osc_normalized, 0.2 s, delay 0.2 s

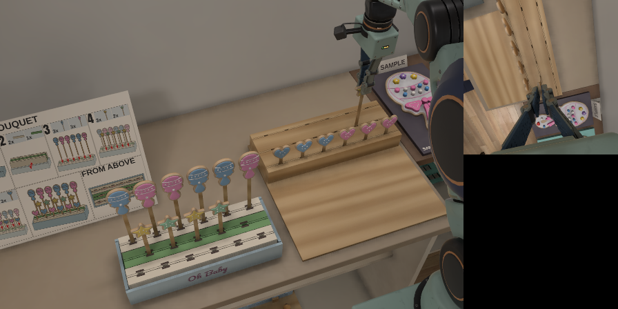R 626 -144 203, 0 -1 -100, 100 0 0, 8. Base. Camera -210 452 1095, 62 -18 -76, -32 -95 -3

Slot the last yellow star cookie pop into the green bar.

[-0.148, 0.112, 0.182, 0.000, 0.000, 0.000, 0.91, 0.000, 0.000, 0.000]
